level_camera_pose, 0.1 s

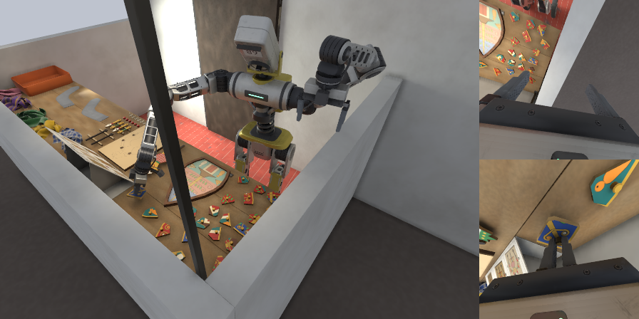R -492 884 801, -41 90 -12, 29 0 -96, 11. L 235 421 654, 0 100 0, 87 0 -49, 110. Base. Camera 960, -1 66 75, 100 1 0
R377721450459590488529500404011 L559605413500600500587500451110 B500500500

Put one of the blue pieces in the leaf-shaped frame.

R392719451462590481544500410000
